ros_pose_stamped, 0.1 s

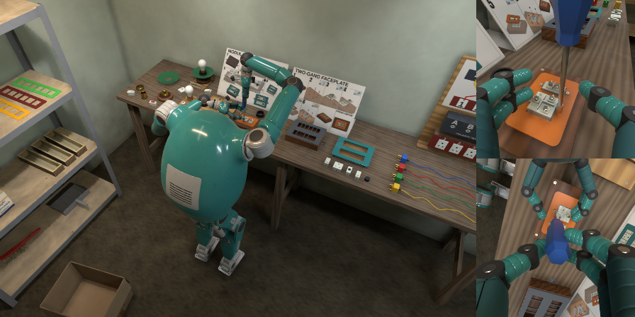R 453 57 1040, 0 4 -100, 90 44 2, 12, tips 0 -15 145, 12 17 146, -12 12 146. L 456 72 914, 38 -87 -33, -92 -39 -1, 50, tips 0 34 145, 12 -33 147, -12 -33 147. Base. Camera -874 -666 2171, 59 34 -73, 50 -87 0
right_pose: {position: {x: 0.4532, y: 0.0566, z: 1.0405}, orientation: {x: -0.528, y: -0.849, z: -0.017, w: 0.009}}
right_gripper: {position: 0.0121}
right_thumb: {thumb_x: 0.0000, thumb_y: -0.0149, thumb_z: 0.1446}
right_index: {index_x: 0.0115, index_y: 0.0168, index_z: 0.1462}
right_middle: {middle_x: -0.0115, middle_y: 0.0118, middle_z: 0.1463}
left_pose: {position: {x: 0.4563, y: 0.0722, z: 0.9142}, orientation: {x: 0.678, y: -0.451, z: 0.487, w: 0.316}}
left_gripper: {position: 0.0496}
left_thumb: {thumb_x: 0.0000, thumb_y: 0.0339, thumb_z: 0.1454}
left_index: {index_x: 0.0115, index_y: -0.0330, index_z: 0.1465}
left_middle: {middle_x: -0.0115, middle_y: -0.0326, middle_z: 0.1465}
base: {forward: 0.0000, left: 0.0000, turn_left: 0.000}

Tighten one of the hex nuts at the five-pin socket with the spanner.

right_pose: {position: {x: 0.4510, y: 0.0561, z: 1.0395}, orientation: {x: -0.715, y: -0.699, z: -0.013, w: 0.007}}
right_gripper: {position: 0.0000}
right_thumb: {thumb_x: 0.0000, thumb_y: 0.0019, thumb_z: 0.1367}
right_index: {index_x: 0.0115, index_y: 0.0000, index_z: 0.1394}
right_middle: {middle_x: -0.0115, middle_y: 0.0026, middle_z: 0.1431}
left_pose: {position: {x: 0.4565, y: 0.0722, z: 0.9141}, orientation: {x: 0.678, y: -0.451, z: 0.487, w: 0.316}}
left_gripper: {position: 0.0505}
left_thumb: {thumb_x: 0.0000, thumb_y: 0.0345, thumb_z: 0.1453}
left_index: {index_x: 0.0115, index_y: -0.0334, index_z: 0.1464}
left_middle: {middle_x: -0.0115, middle_y: -0.0330, middle_z: 0.1465}
base: {forward: -0.0001, left: -0.0002, turn_left: 0.000}
